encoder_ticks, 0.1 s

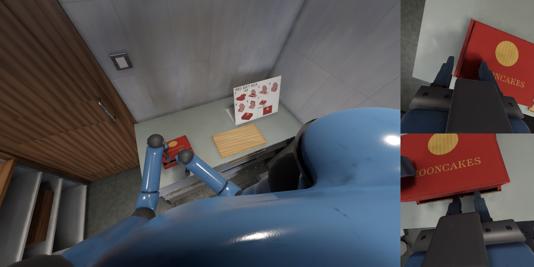R joints -31 -6 106 -11 -78 28, 447 -41 102, 42 3 -91, 7 -100 0, 30. L joints -22 9 98 -10 -95 33, 509 81 132, 24 9 -97, 22 -97 -3, 55. Torso joints 785. Base. Camera 95 -25 897, 50 -19 -84, -35 -94 0
1690,1983,3254,1920,1162,2361,30,1794,2145,3158,1935,968,2424,55,785,0,0,2048

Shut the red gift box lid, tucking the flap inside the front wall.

1689,1979,3239,1918,1181,2366,30,1791,2138,3153,1934,977,2427,55,785,0,0,2048
